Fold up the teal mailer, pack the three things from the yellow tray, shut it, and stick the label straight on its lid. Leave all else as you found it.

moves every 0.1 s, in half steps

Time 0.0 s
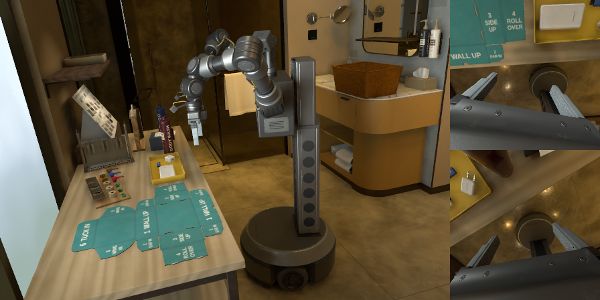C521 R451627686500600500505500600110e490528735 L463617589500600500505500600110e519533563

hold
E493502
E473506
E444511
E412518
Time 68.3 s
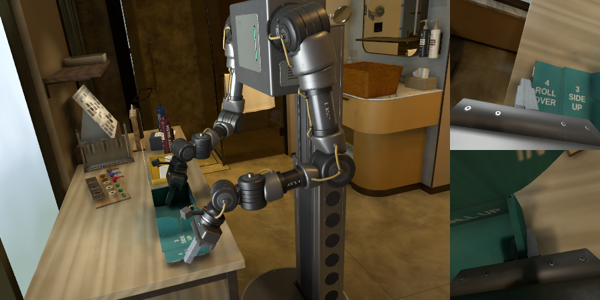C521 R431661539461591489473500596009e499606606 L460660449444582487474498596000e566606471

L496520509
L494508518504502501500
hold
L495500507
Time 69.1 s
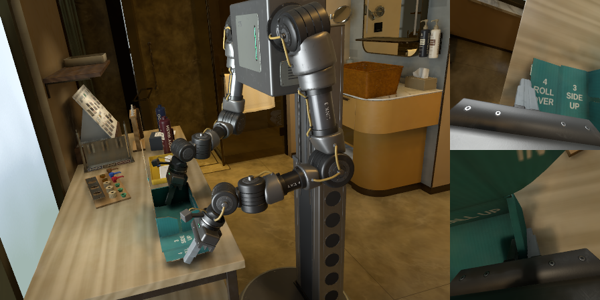C521 R431661540461591489473500596009e499606606 L459659451442581493477492597000e565606471

L488454527526522508500
L485458542530524508500
L481466562526520507500
L478476577517514502500
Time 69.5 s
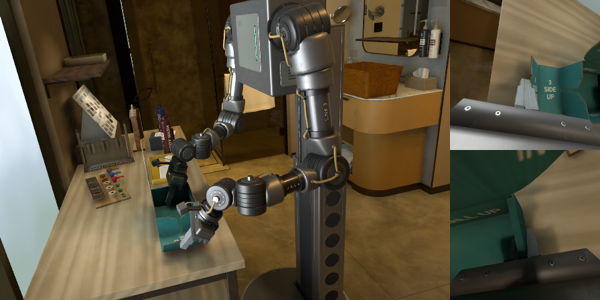C521 R431661540461591489473500596009e499606606 L456652459439578514490475596000e561606468

L478464575504502501500
L480454566491494498520
L485454551485490499500e504500573
L487460534485490499500e510498561
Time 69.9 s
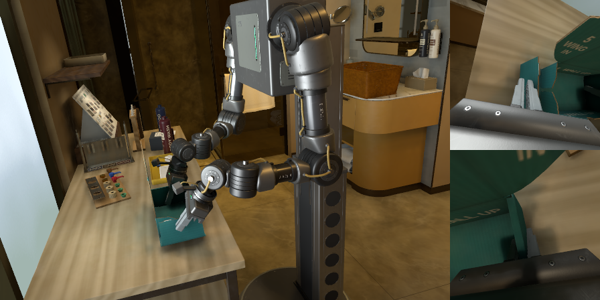C521 R431661540461591489473500596009e498606606 L453643471439579508487480597013e559607477

L489466525486490501500e516496535
L491468525486490501531
L491470523486490501500
L495474522486490503500
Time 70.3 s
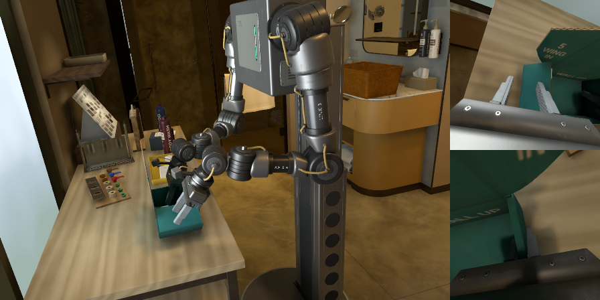C521 R431661540461591489473500596009e499605606 L451637475438579497481488597050e562606479

L496478519486490503500e473504461
L498482519486490503530e455504490
L497482523486488501500e437504522
L497486525487490499500e440502544
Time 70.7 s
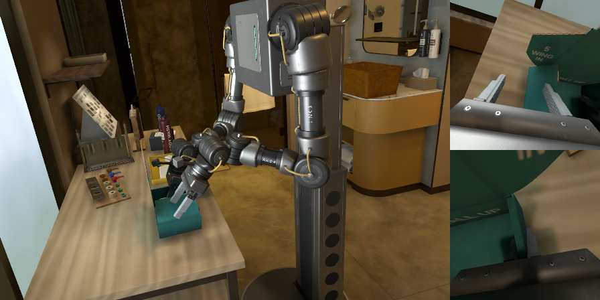C521 R431661539461591489473500596009e498606606 L450633479437576486474496597080e555607476

L497492525491494498500e459500556
L497502523495496497520e479498552
L493512526
L491528533501500494500
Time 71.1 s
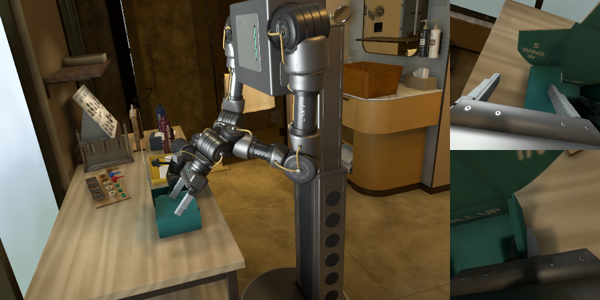C521 R431661539461591489473500596009e499606606 L450634484438577482472500596100e549607485

L488550538503500485500
L487560534506500480470
L491560523505500478500
L498554509506500482460
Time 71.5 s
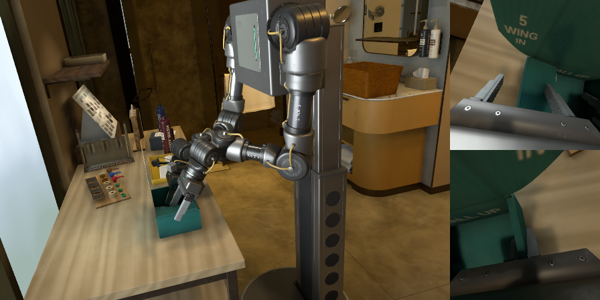C521 R431661539461591489473500596009e499606606 L447644490448584485472500596078e545606489

L500548502505500485460
L500538500504500489469
L499532496502500489500
L499538486499498488464
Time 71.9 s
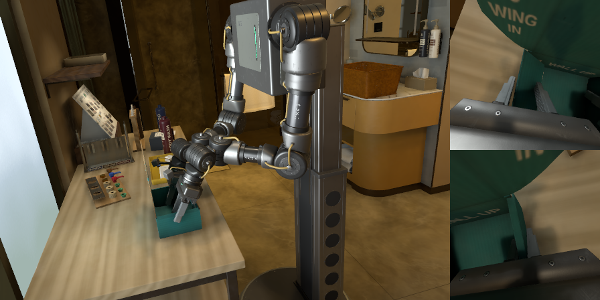C521 R431661539461591489473500596009e499606606 L447650492454588488472499596034e543606491

L497538484500500490500
L492526490500500492500
L492526493
L491530498499500494500
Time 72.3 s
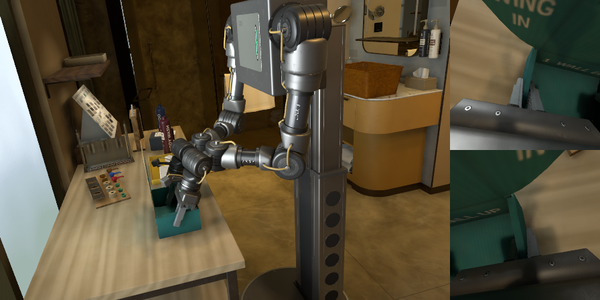C521 R431661539461591489473500596009e499606606 L447654490458590488472500596010e540606491

L491536498
L491538498
L493538497e505500505
L496536499e505502497
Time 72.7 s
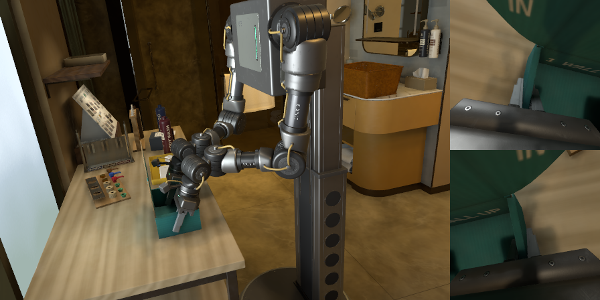C521 R431661539461591489473500596009e499606606 L446659489459590488473500596009e541605492

L500538498e507502492
L500534498e505502497
Le504500501
hold
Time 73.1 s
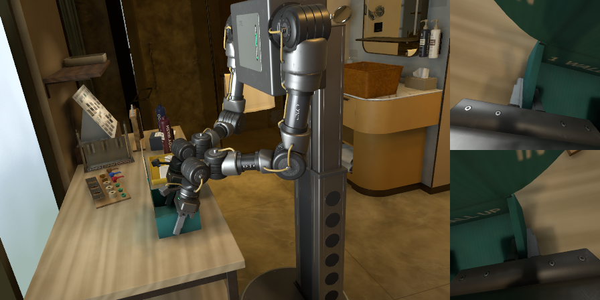C521 R431661539461591489473500596009e499606606 L446661489460591488472500596010e540606490

hold
hold
R496502501498500502521 L498520498500500502520
R498496500 L500514498
R500488500499500506500 L502504498499500504500
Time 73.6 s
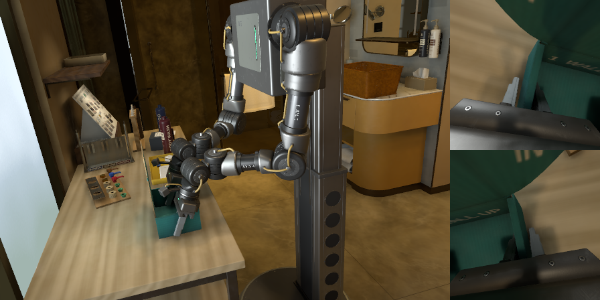C521 R431660539461591489474500596026e499606606 L446661490461591489472499596030e540606490

R502476502498498511500 L503486497496500509500
R509450504496500517500 L511454502492500520500
R520426506493500524500e430476561 L519420504490502529500
R525422513492500528500e407466551 L527410502491502533500
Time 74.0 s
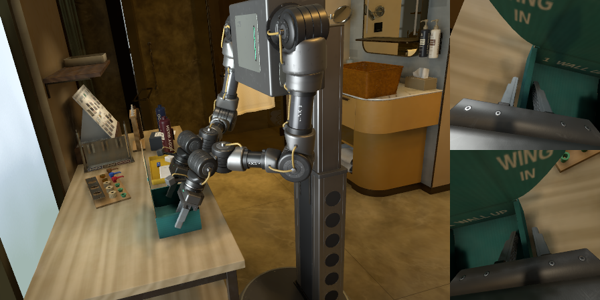C521 R434650540450585486473500596030e491603614 L448651490450585486473500596030e545607488

R523430521492498530500e407464525 L527420494491502533500
R515444531495494526540 L526436488492502530540
R504464544503482514540 L521452483493502524540
R494482548511472502540 L516468480496504517540
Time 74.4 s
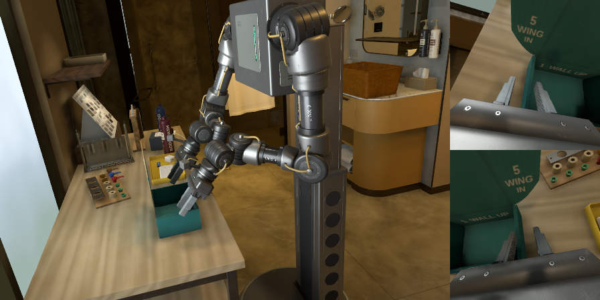C521 R436640547440578480466497594043e478597622 L453640487435574483474500597048e557607484

R490494547512472497540 L511482483497504513540
R490500539511474493533 L507492486498502509500
R491504533511476493500 L505498487499502506500
R491504533511476493500e590514537 L505498485499502506500
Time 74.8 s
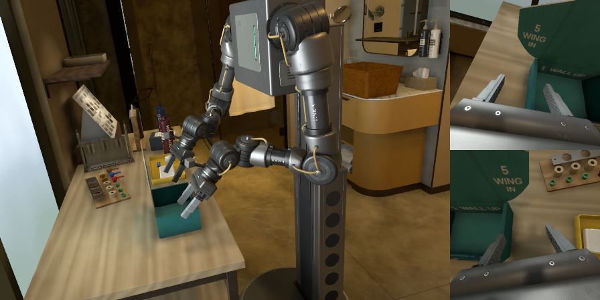C521 R434640554447581477450492586083e486595639 L454638485431570484476500597080e562606478

R490502531509476494500e592524506 L505498485
R490504537511476493500e589530478 L505496487499502504500
R491506543513474493500e574534453 L505496487499504504500
R492508545513474493500e543528443 L505496487499504506500
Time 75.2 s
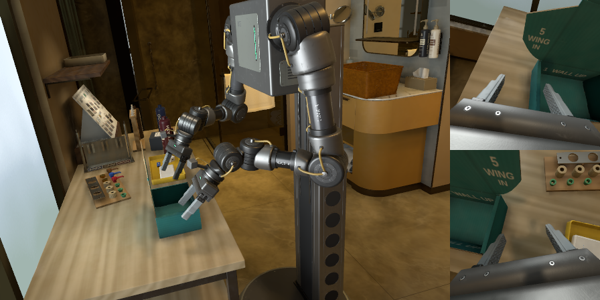C521 R432641562454585475436488576083e502600636 L455637482429568484478500598080e565606474

R492508545514472491500e502518446 L505496485499504506500
R488508548516470490500e461504462 L506496482499504506500
R485508554516466490500e426484498 L508496480497504507500
R484508559518464488500e399464543 L508496480498504509500
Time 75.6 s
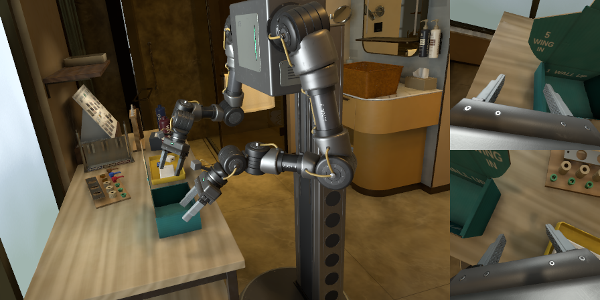C521 R430642571464590475422486560083e498601630 L457636478425565486481500598080e569605467

R483508561518462488500e387442574 L508494482498504509500
R483506563520462487500e393428581 L508494482500504508500
R483508563520462487500e408426574 L508496480500504508500
R485504561518464488500e425430558 L508496480500506508500
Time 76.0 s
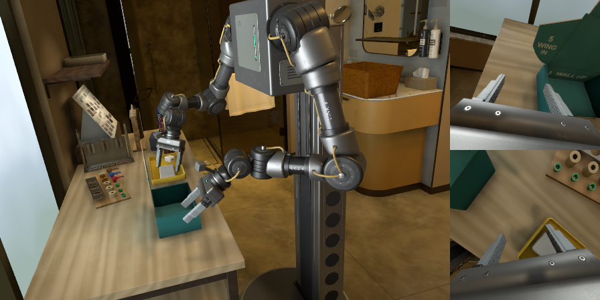C521 R427643583477595479408486537083e479590644 L458635475421560487483499599080e572602459

R485506561518464488500e433436548 L510496479498506509500
R485504561518464490500e441440540 L508494480498504509500
R485504561516464490500e447444530 L508494480497504507500
R483504563516464488500e452444525 L508494480499504506500
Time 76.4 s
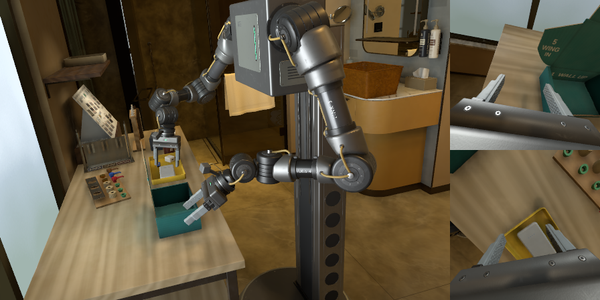C521 R424644595488598486401490513083e468578652 L460634471418556489487500599080e576600452

R485504561516464488500e455448518 L510494481500506508500
R484504559518464490500e456450514 L510494479500504508500
R486504558518466490500e459454509 L508496480498504509500
R487502552514470491500e466460505 L506496482497504507500
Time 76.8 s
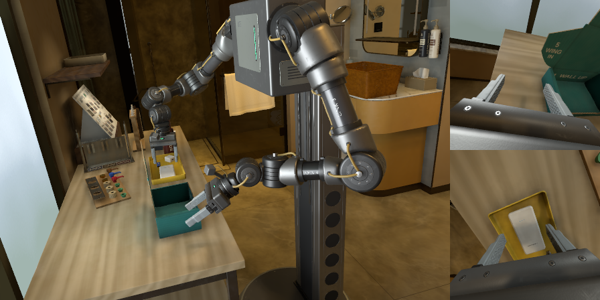C521 R421645606498600496401497488083e459568656 L461633467415551491489500599080e579597445

R490502539511478493500e474466504 L506496489499504504500
R493502524507486496500e480474504 L503498493
R496500511 L501498496500500502500
hold
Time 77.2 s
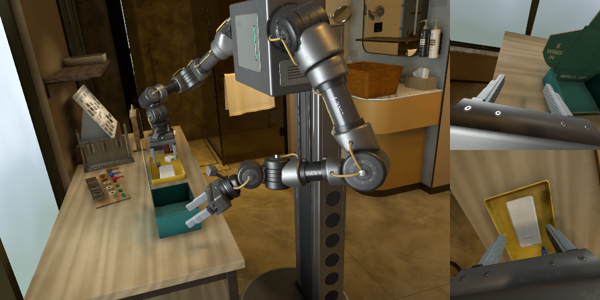C521 R420646611500600500402500480083e455563656 L462633466414550492491500600080e579595442

hold
R500500500500498500500
hold
hold
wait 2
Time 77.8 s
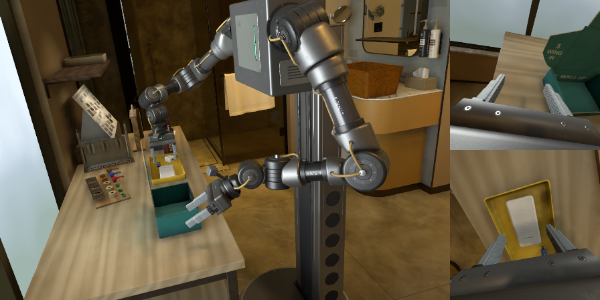C521 R420646611500600500402500479083e455563656 L462633466414550492491500600080e580595442

hold
L502500502
hold
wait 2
R500518502e498498500
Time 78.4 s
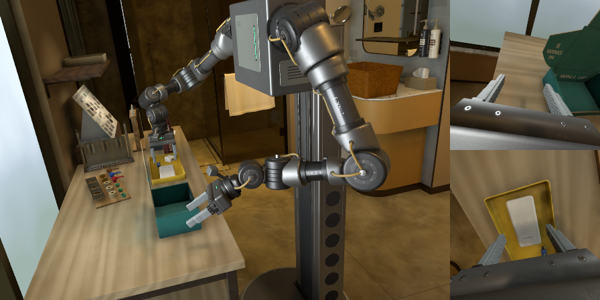C521 R420646611500600500402500479083e455563656 L462633466414550492491500600080e580595442

R501540504e496496499
R501558506e495498495
R501562504e498506490
R501558504
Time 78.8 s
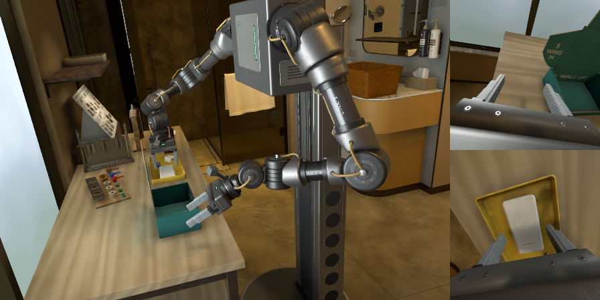C521 R420655611501600500402501479083e455563655 L462633466414550492491500600080e580595442

R500546502
R500526500
R500510498
hold
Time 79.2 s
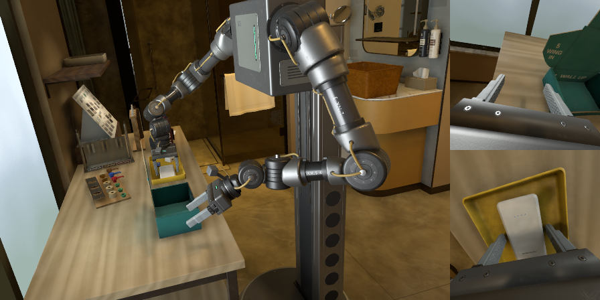C521 R420661612501600500402501479083e455565654 L462633466414550492491500600080e580595442

R500500500500500500477
hold
hold
hold
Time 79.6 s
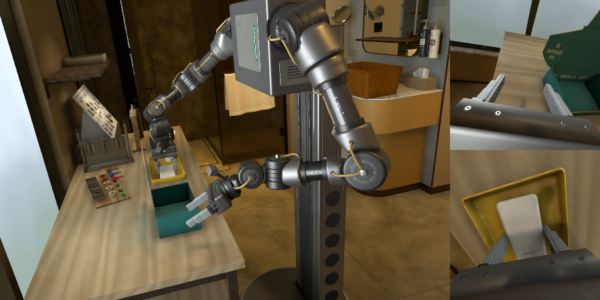C521 R420661612501600500402501479068e455565654 L462633466414550492491500600080e580595442

hold
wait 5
R498476498
R499454494
R506438470
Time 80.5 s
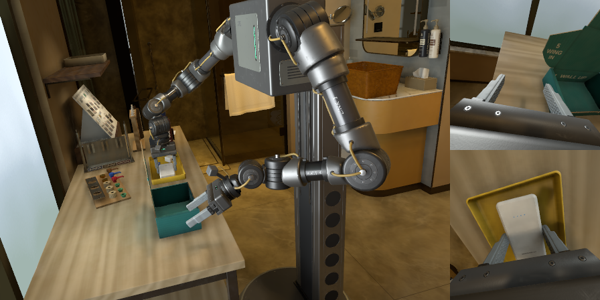C521 R420657611500600500402500479068e455564655 L462633466414550492491500600080e580595442

R518442443e468476485
R525458410500498500500e450476460
R528476393e439478438
R531486382500498498500e437482420 L500500498
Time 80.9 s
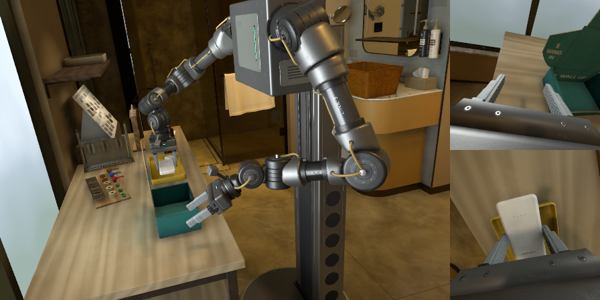C521 R424649597500600500402500478068e447560649 L462633466414550492491500600080e580595443

R529482383500498498500e435476412
R529470389e436466408
R529460391500498500500e438456403
R529454391e440448395
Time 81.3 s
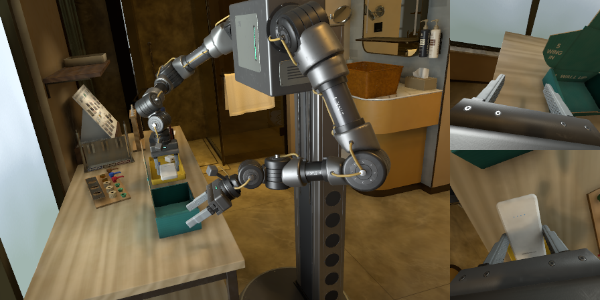C521 R430644575500600500403500477068e435554631 L462633466414550492491500600080e580595442

R529458391500498500500e446444385
R530470387e456448377
R530482387500496500500e476472374
R531492382e488480374
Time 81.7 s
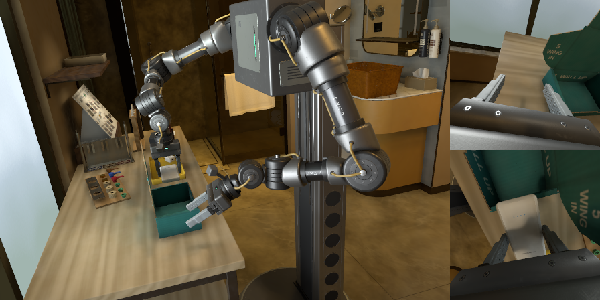C521 R435639553500600500403500476068e426545608 L462633466414550492491500600080e580595442

R531494382e499486375
R530496385500498500500e510492377
R532498384e521502383
R532508386e531510389
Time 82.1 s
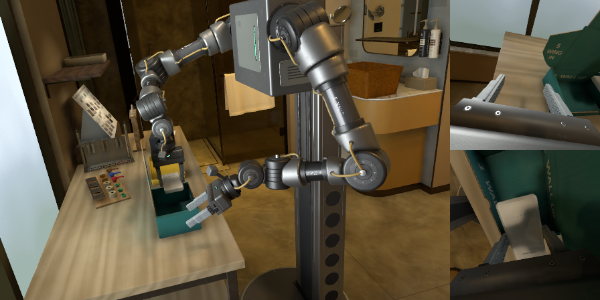C521 R441638531501600501403501474068e428544584 L462633466414550492491500600080e580595442

R528522397498498500500e537518400
R520558432
R509588467
R502594498
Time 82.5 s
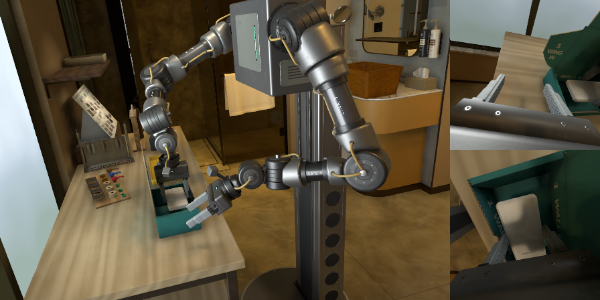C521 R445648516501600500404501474068e435550569 L462633465414550492491500600080e580595442

R499580504
R499556504
R500540502500500500511
R500520500
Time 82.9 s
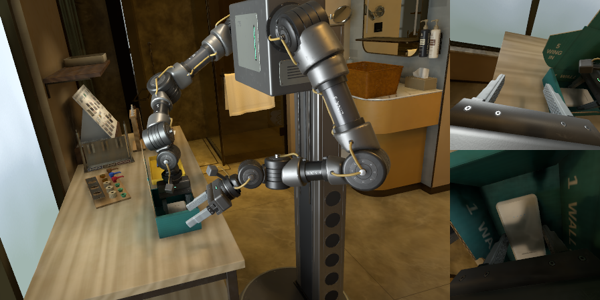C521 R445661516501600500404501474068e440558567 L462633466414550492491500600080e580595442

hold
hold
hold
hold
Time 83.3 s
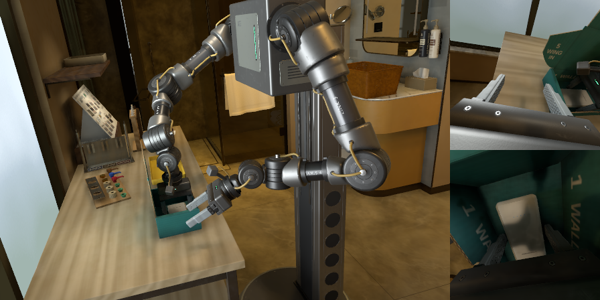C521 R445662516501600500404501474079e441558567 L462633466414550492491500600080e580595442

hold
hold
hold
R500500502
hold
